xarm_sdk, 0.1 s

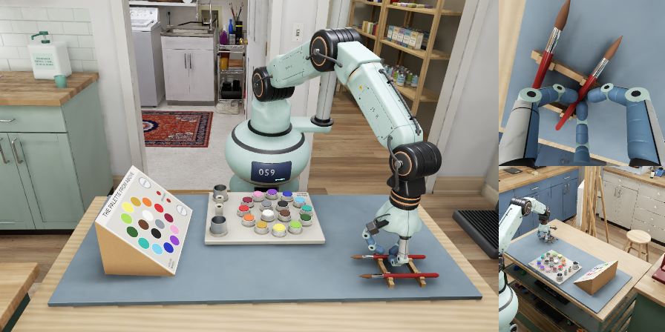R 580 213 27, 0 -1 -100, -100 2 0, 15, tips 0 -15 132, 16 9 131, -11 7 133. Base. Camera 1213 -171 591, -89 7 -45, 6 100 3
arm.set_servo_cartesian([579.5, 212.5, 26.6, 179.9, -0.5, -91.1])
arm.set_gripper_position(90)
arm.move_thumb(0.0, -15.4, 132.4)
arm.move_index(15.8, 9.1, 130.7)
arm.move_middle(-11.1, 6.8, 133.2)
base.move(0.0, 0.0, 0.0)

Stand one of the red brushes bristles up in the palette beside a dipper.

arm.set_servo_cartesian([580.9, 215.2, 20.3, 179.9, -0.1, -91.1])
arm.set_gripper_position(0)
arm.move_thumb(0.0, -11.4, 131.4)
arm.move_index(13.8, 8.1, 130.7)
arm.move_middle(-7.1, 3.8, 130.2)
base.move(-0.1, 0.2, 0.0)
